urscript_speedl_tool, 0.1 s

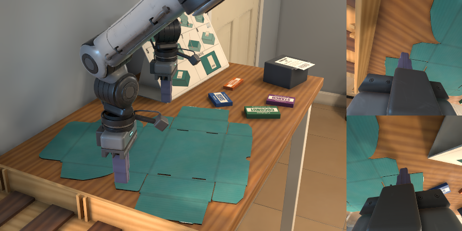R -20 553 1270, 0 100 0, 20 0 98, 0. L -111 553 844, 0 100 0, 21 0 98, 0. Base. Camera 1457, 0 43 90, 100 0 0

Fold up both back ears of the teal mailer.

speedl(in_tool([-0.003, -0.003, 0.062, 0.00, 0.00, 0.00]), a=5) # right
rq_move(255) # right
speedl(in_tool([0.002, 0.010, 0.065, 0.00, 0.00, 0.00]), a=5) # left
rq_move(252) # left
set_base([0.000, 0.000, 0.00])
